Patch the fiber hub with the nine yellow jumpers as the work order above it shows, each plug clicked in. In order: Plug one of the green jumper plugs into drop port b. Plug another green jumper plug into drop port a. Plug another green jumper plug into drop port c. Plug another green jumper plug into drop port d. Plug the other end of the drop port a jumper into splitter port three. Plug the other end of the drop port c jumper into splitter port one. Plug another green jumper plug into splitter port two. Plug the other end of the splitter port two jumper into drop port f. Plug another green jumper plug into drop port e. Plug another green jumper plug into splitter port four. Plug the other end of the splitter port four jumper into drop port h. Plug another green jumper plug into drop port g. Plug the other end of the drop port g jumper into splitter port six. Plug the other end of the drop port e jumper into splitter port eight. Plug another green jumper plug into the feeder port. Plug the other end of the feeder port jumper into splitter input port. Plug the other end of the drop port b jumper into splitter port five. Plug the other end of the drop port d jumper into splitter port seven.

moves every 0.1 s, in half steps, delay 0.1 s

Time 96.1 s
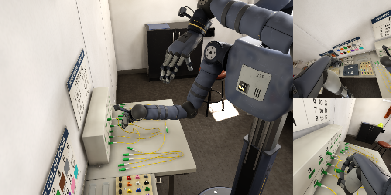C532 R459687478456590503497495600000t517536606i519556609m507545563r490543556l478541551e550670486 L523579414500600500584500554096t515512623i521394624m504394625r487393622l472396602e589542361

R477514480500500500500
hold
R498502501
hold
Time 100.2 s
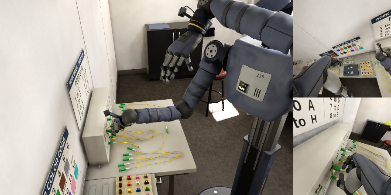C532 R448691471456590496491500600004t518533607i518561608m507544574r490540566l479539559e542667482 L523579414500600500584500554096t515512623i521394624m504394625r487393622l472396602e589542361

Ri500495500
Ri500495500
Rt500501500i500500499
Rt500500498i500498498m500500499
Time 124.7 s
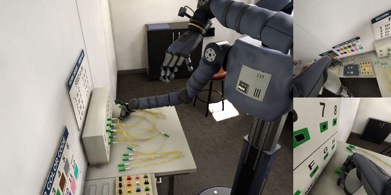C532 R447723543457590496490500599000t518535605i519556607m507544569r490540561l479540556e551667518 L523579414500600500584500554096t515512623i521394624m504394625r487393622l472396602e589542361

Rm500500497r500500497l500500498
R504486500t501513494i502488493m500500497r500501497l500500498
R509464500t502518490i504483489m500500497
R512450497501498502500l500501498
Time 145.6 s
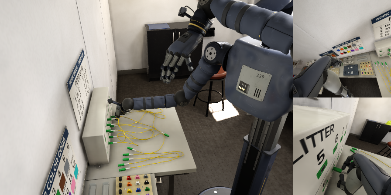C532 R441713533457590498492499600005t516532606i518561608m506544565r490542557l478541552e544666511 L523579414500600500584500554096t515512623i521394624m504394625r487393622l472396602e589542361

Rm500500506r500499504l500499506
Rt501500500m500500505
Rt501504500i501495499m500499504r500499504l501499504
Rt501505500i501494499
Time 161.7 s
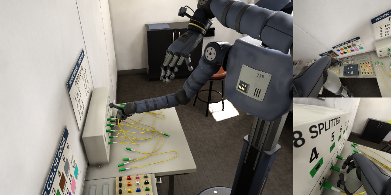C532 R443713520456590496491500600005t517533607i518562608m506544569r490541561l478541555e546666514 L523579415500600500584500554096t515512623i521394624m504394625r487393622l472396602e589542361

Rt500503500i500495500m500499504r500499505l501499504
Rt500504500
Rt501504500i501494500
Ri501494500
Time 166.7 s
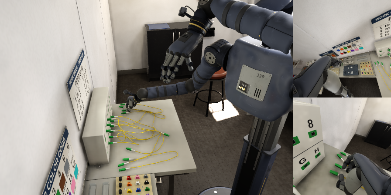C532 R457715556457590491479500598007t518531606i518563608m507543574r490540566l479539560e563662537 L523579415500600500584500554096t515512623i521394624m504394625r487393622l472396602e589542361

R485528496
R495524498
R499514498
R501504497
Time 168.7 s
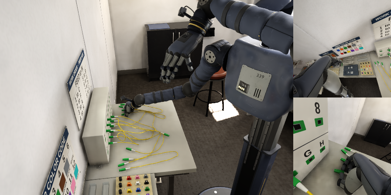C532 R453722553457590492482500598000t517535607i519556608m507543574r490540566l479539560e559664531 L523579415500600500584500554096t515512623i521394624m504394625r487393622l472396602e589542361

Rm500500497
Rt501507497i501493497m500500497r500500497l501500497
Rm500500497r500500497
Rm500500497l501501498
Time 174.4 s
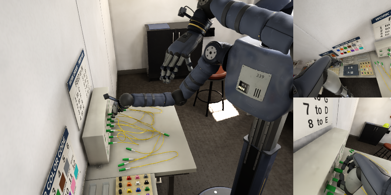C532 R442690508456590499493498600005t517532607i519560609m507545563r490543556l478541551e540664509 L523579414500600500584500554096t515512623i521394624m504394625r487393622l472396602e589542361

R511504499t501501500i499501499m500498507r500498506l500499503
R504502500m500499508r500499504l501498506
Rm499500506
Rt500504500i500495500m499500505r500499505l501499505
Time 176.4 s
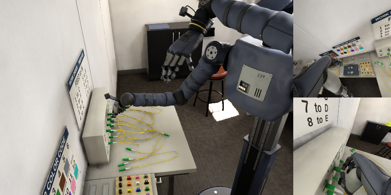C532 R442690508456590496491500600000t516538605i519553607m506544566r490540559l479540553e541664510 L524579415500600500584500554096t515512623i521394624m504394625r487393622l472396602e589542361

Rm500500497l500501498
Rm500501498r499501499
R481498493
hold
R484498494r500501499
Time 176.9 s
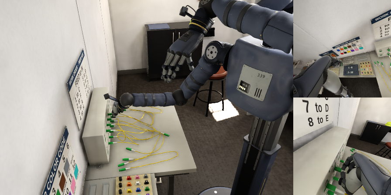C532 R442690508456590497492500600000t515539604i519554607m506545563r490542557l478541551e540664509 L524579415500600500584500554096t515512623i521394624m504394625r487393622l472396602e589542361

R492498497
R501498502t503507497i502492496
R503498501t500502499i500497499
R502498499t499499500i500501500r500499501
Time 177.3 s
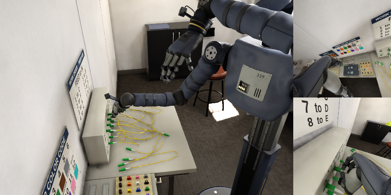C532 R442691508455589496491500600000t517538605i520554607m506545563r490542556l478541551e541665510 L523579414500600500584500554096t515512623i521394624m504394625r487393622l472396602e589542361

R501496497t499498500i499502500
R504492498t499497501i499503499
R512476503t499496501i499503499 L500500500
R524464504t501495501i499506499m500499505r500499502l500500503
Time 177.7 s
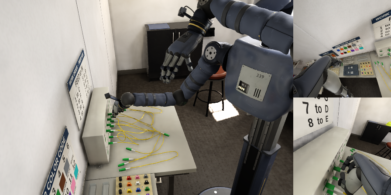C532 R443689508456590496491500600000t516536605i519557608m506545563r490541557l478541551e541665510 L523579414500600500584500554096t515512623i521394624m504394625r487393622l472396602e589542361

R539470504m500498507r500499506l500499503e521504521
R554482508m500498508l500498506
R564498523t501499500m500500506
R561512542499502498500m500501504r500500502l500500503
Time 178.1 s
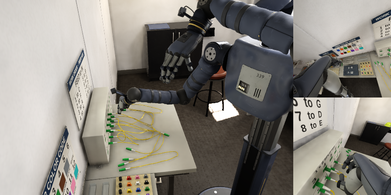C532 R453683510455589496491500600006t517532606i518563607m506543571r490540562l478540556e546666514 L523579414500600500584500554096t515512623i521394624m504394625r487393622l472396602e589542361

R538526568499506498500m500500502r500500502l501500502
R514534588500508500500m500500502r500500502e534496544
R501538597500506500500r500500502
R497540598500506500500r500500502l500500501
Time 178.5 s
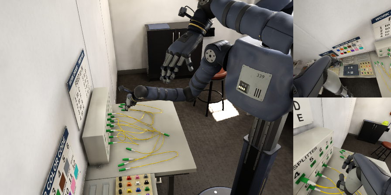C532 R460690526456590498495500600007t517531606i518563607m506543574r490540565l479539558e557667522 L523579414500600500584500554096t515512623i521394624m504394625r487393622l472396602e589542361

R496538597502508499500
R497536594502508499500e507488530
R497534589500506500500e505486531
R498536587500506500500e505488524
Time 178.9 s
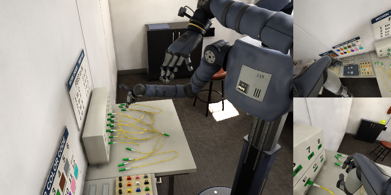C532 R459698547456590500500500600007t517531606i518563607m506543574r490540566l479539559e560665530 L523579414500600500584500554096t515512623i521394624m504394625r487393622l472396602e589542361

R498540576501506502500e499490516
R498546563
R500546538500502500500
R500542515
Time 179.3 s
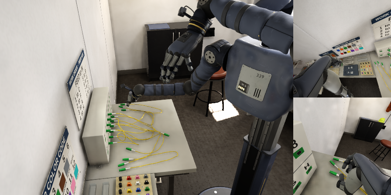C532 R458708563456590501503500600007t517531606i518563607m506543574r490540566l479539559e560663534 L523579415500600500584500554096t515512623i521394624m504394625r487393622l472396602e589542361

R501524502
hold
R502500499
hold
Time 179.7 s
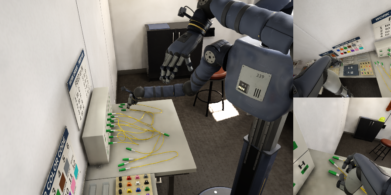C532 R458712564456590501503500600007t517531606i518563607m506543574r490540566l479539559e560663533 L523579414500600500584500554096t515512623i521394624m504394625r487393622l472396602e589542361

R498502501
R487512501502502499500
R477520502
R474526501
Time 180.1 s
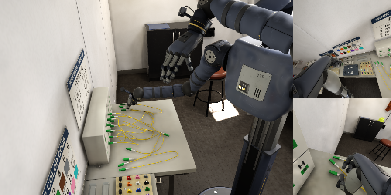C532 R457714564456590502504500600007t517531606i518563607m506543574r490540566l479539559e558663532 L523579415500600500584500554096t515512623i521394624m504394625r487393622l472396602e589542361

R477528502
R486528502
R494524501
R499514498
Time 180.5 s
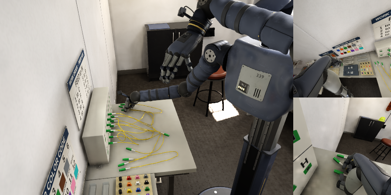C532 R452720565456590502504500600007t517531606i518563607m506543574r490540566l479539559e552662529 L523579414500600500584500554096t515512623i521394624m504394625r487393622l472396602e589542361

R500504496
R500500491
R500500487
R500500485
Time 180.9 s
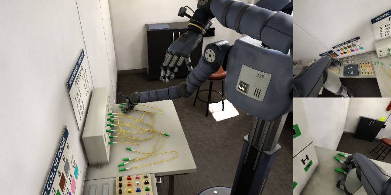C532 R452722563456590502504500600007t517531606i518563607m506543574r490540566l479539559e551663528 L523579415500600500584500554096t515512623i521394624m504394625r487393622l472396602e589542361

R499498487
R500502496
R502506504
hold
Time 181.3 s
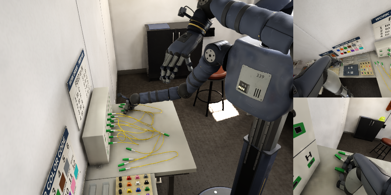C532 R452722562456590502504500600007t517531606i518563607m506543574r490540566l479539559e551663527 L523579414500600500584500554096t515512623i521394624m504394625r487393622l472396602e589542361

hold
Rt500504501i500497501
Ri500496501
Ri500495500
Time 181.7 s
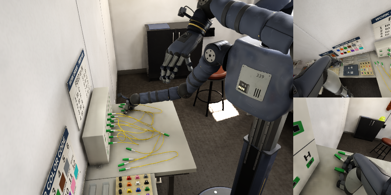C532 R452723562456590502504500600005t517533606i518562608m506543574r490540566l479539559e551663527 L523579415500600500584500554096t515512623i521394624m504394625r487393622l472396602e589542361

Rt501502500i501495500
Ri501495500
Rt500502500i500495500
Rt500500498i500498498m500500499r500500499
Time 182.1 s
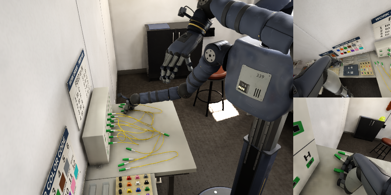C532 R452723562456590502504500600000t518535607i519557609m506543574r490540566l479539559e551663527 L523579415500600500584500554096t515512623i521394624m504394625r487393622l472396602e589542361

R500500500t500503497i501496497m500500497r500500497l500500498
Rt501506495i502494495l501500497
Rt501506497i501495497m500500497r500500497
Rt501507497i501493496m500500497r500500497l501501498
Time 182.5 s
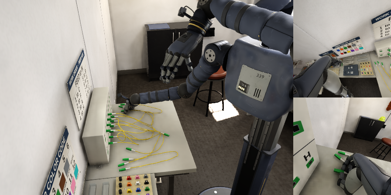C532 R452723562456590502504500600000t518535605i519556607m506543572r490540564l479539557e551663527 L523579414500600500584500554096t515512623i521394624m504394625r487393622l472396602e589542361

Rm500500497r500500497l500500498
Ri501493497m500500497r500500497l500500498 L502500499
R500496500t501509496i502491495m500500497r500500497l500500498
R500480500t502515492i503486491m500500497l500501498
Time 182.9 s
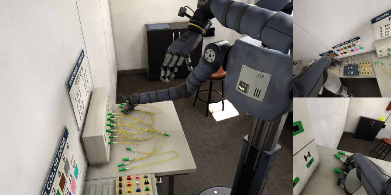C532 R452723562456590502504500600000t518535606i519556608m506543568r490540560l479540555e551663527 L523579414500600500584500554096t515512623i521394624m504394625r487393622l472396602e589542361

R500460500t502518490i503483489m500500497r500501498l500501498e508496516
R501450497t502519489i503482488m500500497r500501498l500501498e508494518
R499450494m500501498
R486460484504494500500m500501498r499501498
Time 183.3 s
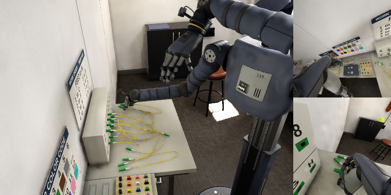C532 R452714562456590502504499600000t518536606i519556608m507543564r490541558l478541552e553663530 L523579414500600500584500554096t515512623i521394624m504394625r487393622l472396602e589542361

R473472475509490500500m500501499l500501499
R461492478506492499500
R455508488r500502499
R457512493
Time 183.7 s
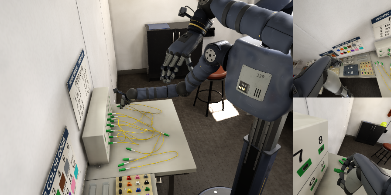C532 R446710558456590504499495600000t518536606i519556608m507544563r490542556l478542551e549662529 L523579414500600500584500554096t515512623i521394624m504394625r487393622l472396602e589542361

R467510495
R482506499
hold
hold
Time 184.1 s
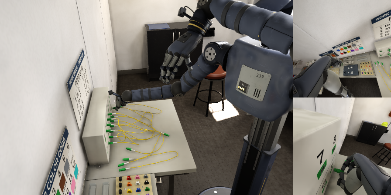C532 R439712557456590504499495600000t518536606i519556608m507544563r490543556l478542551e541659525 L523579414500600500584500554096t515512623i521394624m504394625r487393622l472396602e589542361

hold
R497500499
R492500497
R490500498
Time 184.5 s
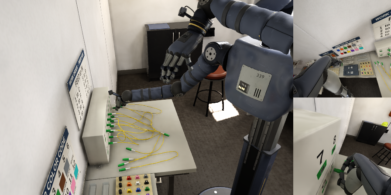C532 R439712557456590504499495600000t518536606i519556608m507544563r490543556l478542551e541659525 L523579414500600500584500554096t515512623i521394624m504394625r487393622l472396602e589542361

R493500499
R493498499
R493498499
R493498499
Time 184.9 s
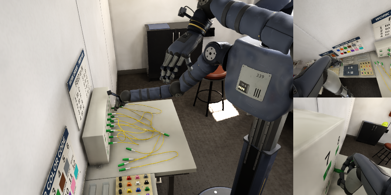C532 R437712557456590504499495600000t518536606i519556608m507544563r490543556l478542551e539658524 L523579414500600500584500554096t515512623i521394624m504394625r487393622l472396602e589542361

R490498498
hold
hold
hold
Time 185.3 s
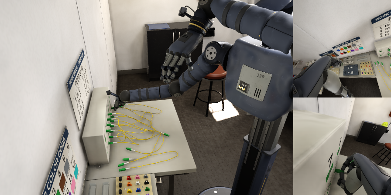C532 R436711557456590504499495600000t517536606i518556609m507544563r490543556l478542551e537658523 L523579415500600500584500554096t515512623i521394624m504394625r487393622l472396602e589542361

hold
R502500499t502514492i503485490
R503500501t501505498i501495497
R504500500t500499500i500501500
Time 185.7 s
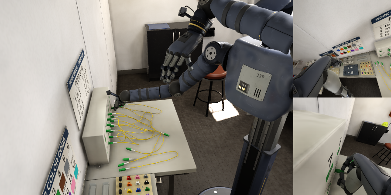C532 R436711557456590504499495600000t518536606i519556609m507544563r490543556l478542551e538658524 L523579415500600500584500554096t515512623i521394624m504394625r487393622l472396602e589542361

R504500500500498500500t499498500i499502500
R506504499498494501500t499496500i499504500
R512506501496492500500
R514508502494490501500t500498500
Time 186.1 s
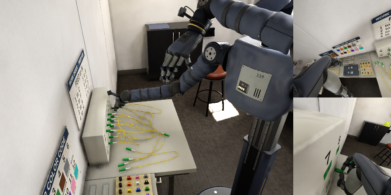C532 R437712557456590501496496600003t517533606i518559609m507544563r490543556l478542551e539658524 L523579414500600500584500554096t515512623i521394624m504394625r487393622l472396602e589542361

R514506502494490501500t501500500i500502500m500499505r500498504l501498503
R509504500m500500506l500499503
Ri500501499m500500506r500498507l501498505
Rm500500506r500500504l500499503
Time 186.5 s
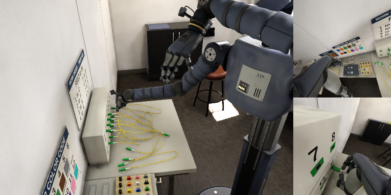C532 R440713557456590496491500600005t518532606i518561609m507544568r490541559l478541554e543659527 L523579415500600500584500554096t515512623i521394624m504394625r487393622l472396602e589542361

Rt500505500i501494499m500500506r500499506l501499505
Ri501495500
hold
Ri500495500
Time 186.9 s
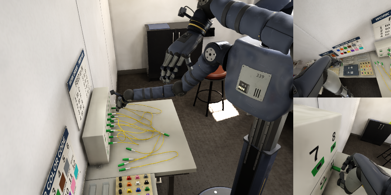C532 R440713557456590496491500600000t518536606i519557608m507544574r490540566l479539559e543659527 L523579414500600500584500554096t515512623i521394624m504394625r487393622l472396602e589542361

Rt500496500i500495500
Rt500497500i500499500
Rt501503497i501497497m500500499r500500499
Rt501509496i502494495m500500497r500500497l500500497
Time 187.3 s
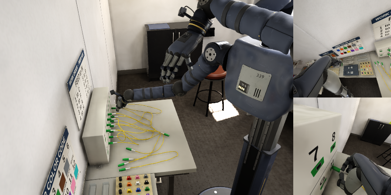C532 R440713557456590496491500600000t518534607i519554608m507544574r490540566l479539559e543659527 L523579414500600500584500554096t515512623i521394624m504394625r487393622l472396602e589542361

Rt501513494i502490494
Rt501510495m500500497r500500497
Rt501510495m500500497r500500497l501501498
R496498500t501510495i502490495m500500497l501501498
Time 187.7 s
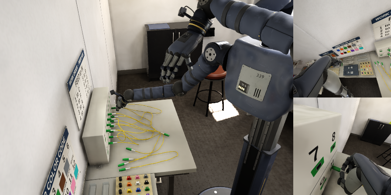C532 R440713557456590496491500600000t518538605i519553607m507544571r490540563l479540556e543659527 L523579414500600500584500554096t515512623i521394624m504394625r487393622l472396602e589542361

R493498499m500500497r500500497l501501498
R489498496m500500497r500500497l500500498
R484498494
R481496493m500500497r500501497l500500498
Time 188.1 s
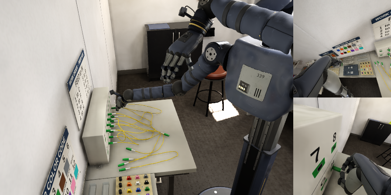C532 R439713557456590496491500600000t517538605i519553607m507544567r490540559l479540554e542659527 L523579415500600500584500554096t515512623i521394624m504394625r487393622l472396602e589542361

R481496491
R480498490m500500497l500501498
R481496491500498500500
R482496491m500501498r499501499
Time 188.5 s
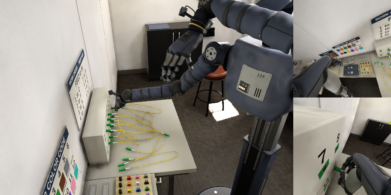C532 R437713556457590497492500600000t516538605i519553607m507544564r490541557l479541552e540658525 L524579415500600500584500554096t515512623i521394624m504394625r487393622l472396602e589542361

hold
L494502496
R482496489r500502499
hold
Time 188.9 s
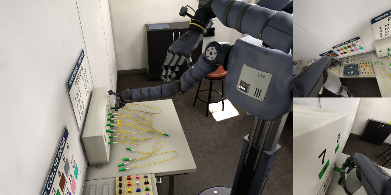C532 R437713557457590497492500600000t516538605i519553607m507545563r490542556l478541551e540658525 L524579415500600500584500554096t515512623i521394624m504394625r487393622l472396602e589542361

hold
R493498494
R502498499t502507497i502492496
R503500501t501502499i501497499
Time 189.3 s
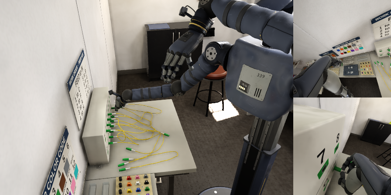C532 R438713557456590496491500600000t517538605i519553608m507545563r490543556l478541551e540658526 L524579415500600500584500554096t515512623i521394624m504394625r487393622l472396602e589542361

R502498499t499499500i499501500
R501494497t499498500i498502500e502498508
R504490500t499497499i499503499e505498511 L501500502
R513476500t500496500i500503499e517502514
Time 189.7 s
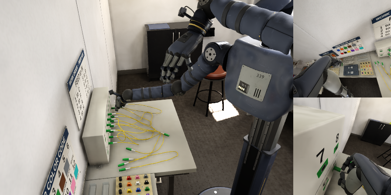C532 R438713556456590496491500600000t516536605i518556608m507545563r490543556l478541551e542659527 L523579414500600500584500554096t515512623i521394624m504394625r487393622l472396602e589542361

R525464502t500494501i499507499m500499505r500498504l500500503e529504520
R539462504t501497501i499506500m500498507l500499503
R552468507500502500500t501498501m500499508r500498507l501498506
R562474520500510500500m499500506r500500504l500499504
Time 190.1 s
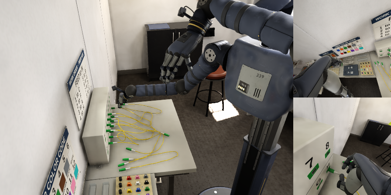C532 R445705557456590496491500600006t516531606i518562607m507544568r490541559l478541554e548659531 L523579415500600500584500554096t515512623i521394624m504394625r487393622l472396602e589542361

R560482534500520500500m499500505r500500503l500500503
R530512550500532500500m500500502r500500502l500500502
R497542559500542500500m500500502r500500502 L499500498
R483548550500536500500r500500502
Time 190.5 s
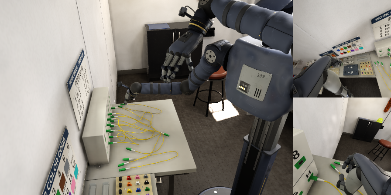C532 R454705567456590504510500599007t517531606i518563607m506543573r490541563l478540558e555662533 L524579415500600500584500554096t515512623i521394624m504394625r487393622l472396602e589542361

R487540533500524500500r500500502l501500501
R494522516502512499500
Rr500499501
Rl500499501
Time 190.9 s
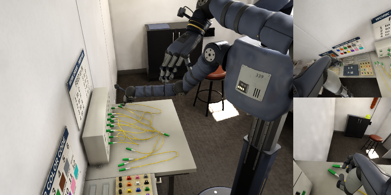C532 R452713573458590511525500597007t517531606i518563607m506543574r490541566l479540559e545660528 L522579414500600500584500554096t515512623i521394624m504394625r487393622l472396602e589542361

R503498501
R498502501
R486512504500498500500
R476520509498494501500
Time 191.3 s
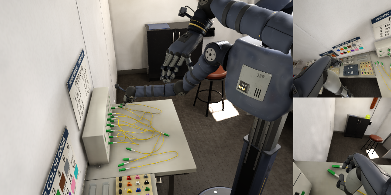C532 R452713573457590511525499597007t517531606i518563607m506543574r490540566l479539560e545660528 L523579414500600500584500554096t515512623i521394624m504394625r487393622l472396602e589542361

R472524511498494501500
R476526509500494500500
R483528506
R490526502
